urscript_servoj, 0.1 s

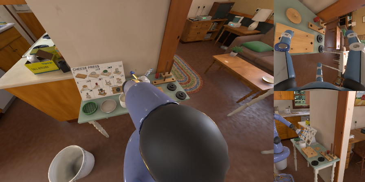R joints 49 -16 69 138 114 -39 -10, 456 -15 266, 63 -56 -53, -30 -81 50, 142, tips 0 -82 147, 71 41 147, -71 41 147. Torso joints 457. Base. Camera 15 139 716, 63 -10 -77, -16 -99 0
servoj([0.8532, -0.2831, 1.2090, 2.4100, 1.9840, -0.6783, -0.1759])
rq_move(0)
set_thumb([0.000, -0.082, 0.147])
set_index([0.071, 0.041, 0.147])
set_middle([-0.071, 0.041, 0.147])
set_torso([0.457])
set_base([0.000, 0.000, 0.0000])

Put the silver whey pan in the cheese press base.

servoj([0.6118, -0.2269, 1.0054, 2.3530, 1.6356, -0.4284, 0.1384])
